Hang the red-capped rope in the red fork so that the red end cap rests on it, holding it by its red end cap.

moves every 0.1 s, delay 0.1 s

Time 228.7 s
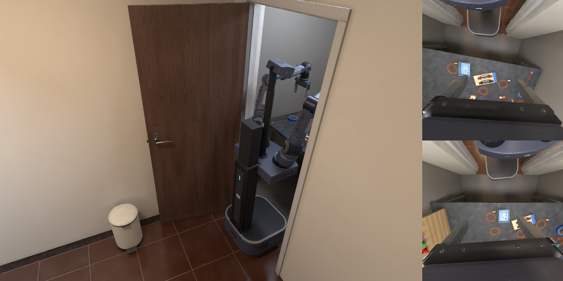C534 R714732673500600500451500587110e657688622 L683730752500600500451500587110e610692734

B501500499
B507501494
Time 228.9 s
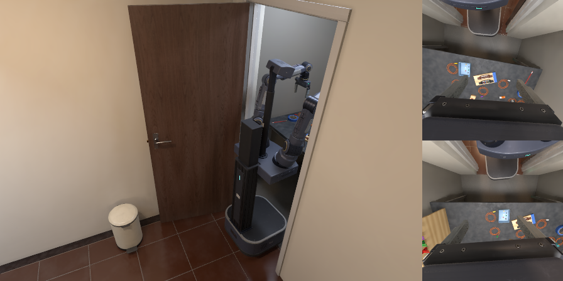C534 R715732673500600500451500587110e657688622 L683730752500600500451500587110e610692734

B517503485
B527506476
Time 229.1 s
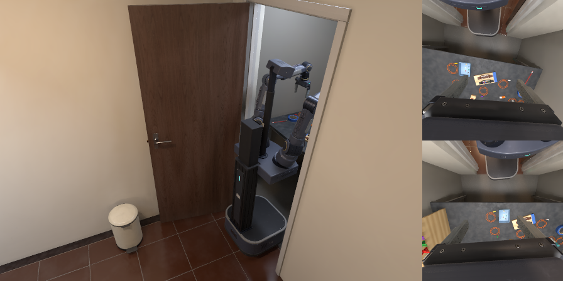C534 R715732673500600500451500587110e657688623 L684730752500600500451500587110e611692734

B536507467
B545508460
